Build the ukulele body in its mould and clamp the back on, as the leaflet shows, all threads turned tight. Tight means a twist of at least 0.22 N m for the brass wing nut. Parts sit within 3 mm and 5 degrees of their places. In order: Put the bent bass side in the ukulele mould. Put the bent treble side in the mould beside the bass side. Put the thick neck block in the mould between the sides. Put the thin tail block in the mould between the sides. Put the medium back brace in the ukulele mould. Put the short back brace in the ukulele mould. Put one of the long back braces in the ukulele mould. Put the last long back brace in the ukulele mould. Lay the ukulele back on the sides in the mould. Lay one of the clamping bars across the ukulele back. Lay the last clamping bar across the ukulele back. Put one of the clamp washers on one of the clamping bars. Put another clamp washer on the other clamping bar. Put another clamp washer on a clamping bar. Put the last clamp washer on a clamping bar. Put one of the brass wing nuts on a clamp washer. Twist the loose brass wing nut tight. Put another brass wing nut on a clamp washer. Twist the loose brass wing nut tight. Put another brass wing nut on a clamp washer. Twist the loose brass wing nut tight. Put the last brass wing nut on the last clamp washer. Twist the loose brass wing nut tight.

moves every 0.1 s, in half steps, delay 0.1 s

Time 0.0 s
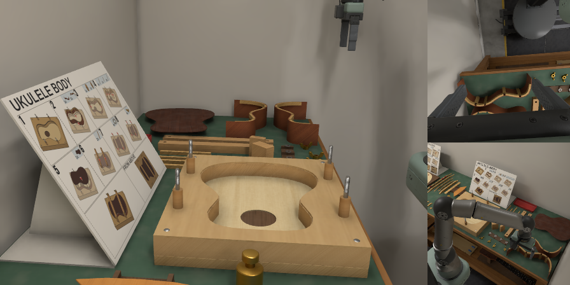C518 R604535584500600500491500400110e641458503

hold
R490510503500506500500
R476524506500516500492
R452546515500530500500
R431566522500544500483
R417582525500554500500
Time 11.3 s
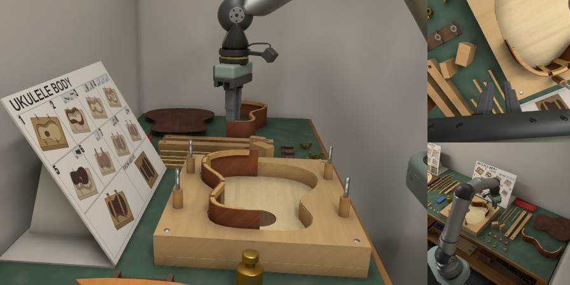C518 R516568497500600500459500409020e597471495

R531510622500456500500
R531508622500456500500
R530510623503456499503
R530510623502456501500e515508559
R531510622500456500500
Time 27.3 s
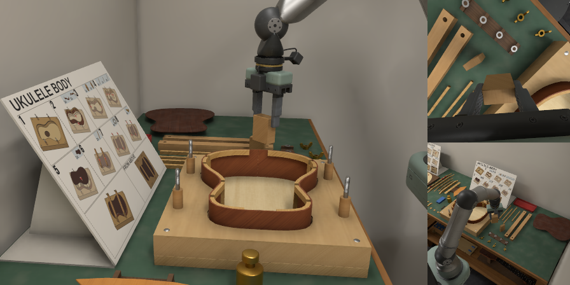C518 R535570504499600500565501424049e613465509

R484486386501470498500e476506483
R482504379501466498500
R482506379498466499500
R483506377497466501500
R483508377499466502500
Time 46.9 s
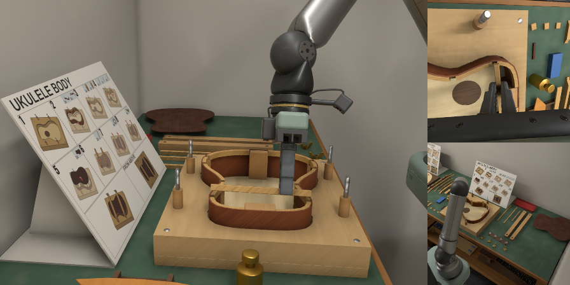C518 R533578416495594466493466406007e594473484

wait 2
R500502500
R500504500
R500508500
R500510500
R502508501498500499500
hold
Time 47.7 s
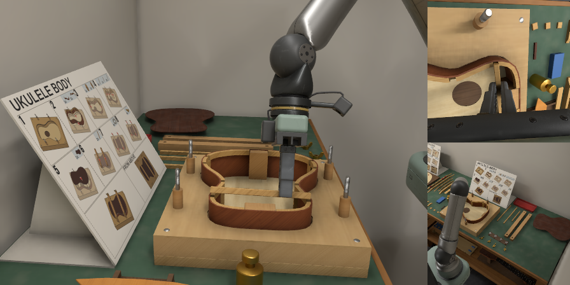C518 R533580416495594466493466406007e593474484

R502502501
R503504499501500498500
R502504501503502497500
R500502500505502498500
R500502500511502498500
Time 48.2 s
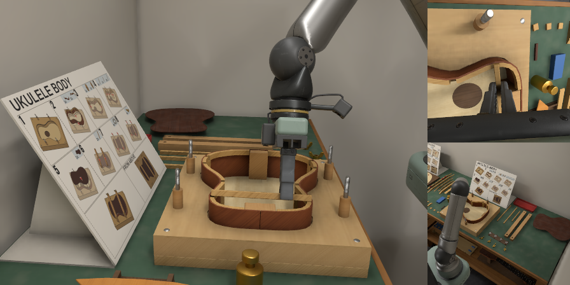C518 R534581416496594467492466406007e592474484

R500504500516502497500
R500504500520500499500
R497504501522500499500
R498504499522500497500
R500506500520500497500
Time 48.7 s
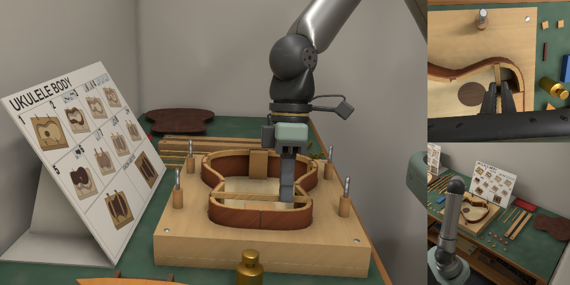C518 R534582416498598481491481402007e592475476

R500506500520500499500
R500506500520500499500
R500506500516500497500
hold
R500500500
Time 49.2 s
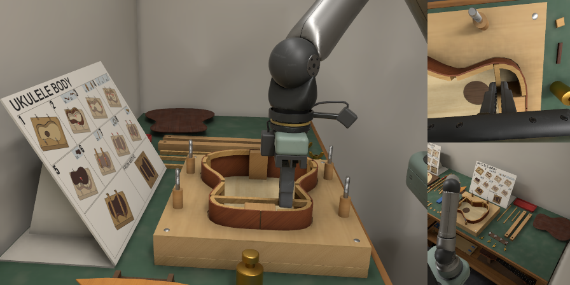C518 R533583416500600499490499400007e591478468

hold
hold
R500500500500498500510
R500500500500500500505
R500500500500500500500
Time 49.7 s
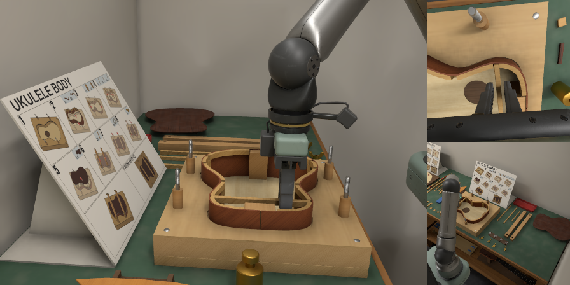C518 R533583416500600500491500400017e591478468

hold
hold
hold
R500480500
R499460504e512488515
R489446530
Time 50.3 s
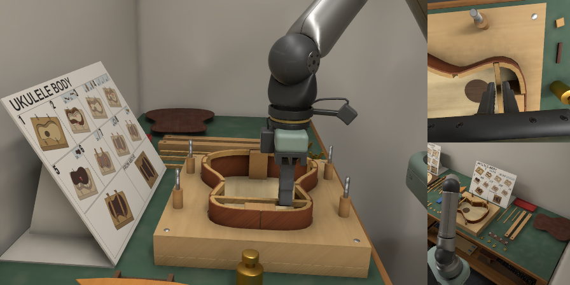C518 R533580416500600500491500400012e592477468

R474446561
R464468589
R458494606
R452506615
R452508615
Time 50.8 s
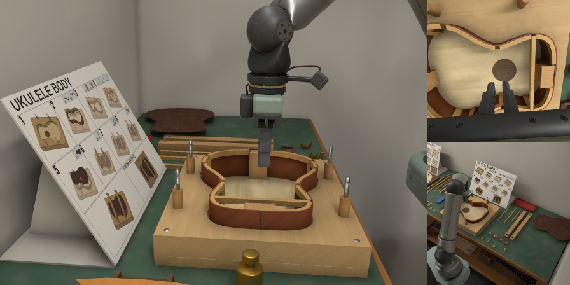C518 R525572437500600499491499400012e594473478

R452508615
R452508615502500501503
R454508615
R454508615
R454508617500502500500
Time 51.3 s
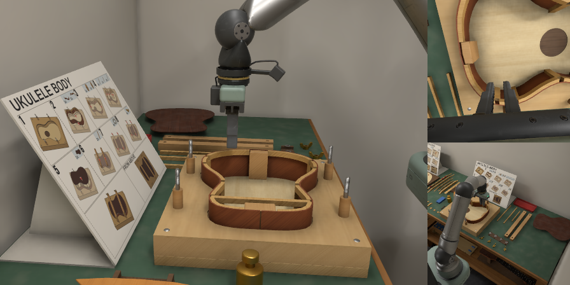C518 R512574469500600500491500400015e591476490

R452508615e475528553
R453506613
R452506615
R454508615
R454510615500500500503
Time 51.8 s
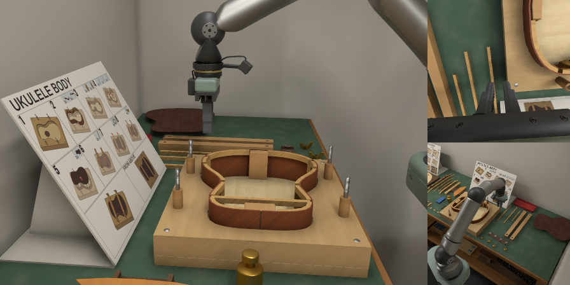C518 R499576501500600500490500400015e584483504

R452510615
R454518609
R466550581
R479578552
R489574524
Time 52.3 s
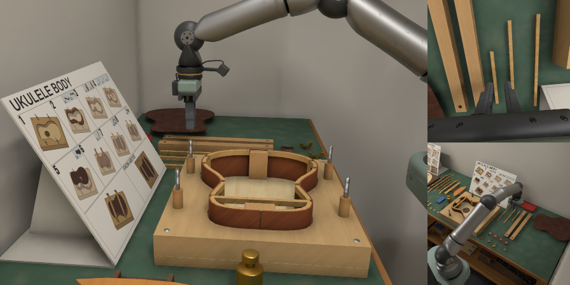C518 R488585528501600499490499400018e575499516

R497554508
R501528498
hold
hold
R500498500
